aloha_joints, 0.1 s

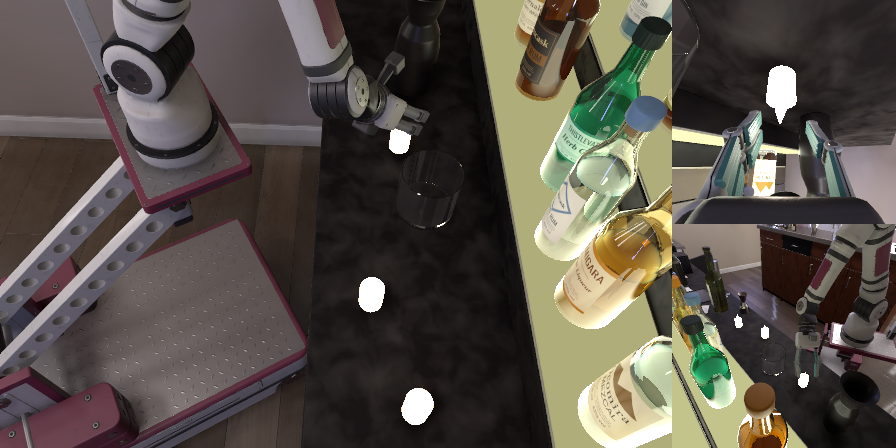R joints 45 20 -9 139 88 46 28, 627 -207 81, 68 23 -69, -35 93 -3, 57. Torso joints 433. Camera 177 -759 777, 27 48 -83, 88 -48 1
[0.778, 0.352, -0.155, 2.419, 1.530, 0.808, 0.480, 0.47, 0.433]

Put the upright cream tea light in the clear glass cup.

[0.687, 0.266, -0.176, 2.357, 1.252, 0.689, 0.800, 0.47, 0.433]
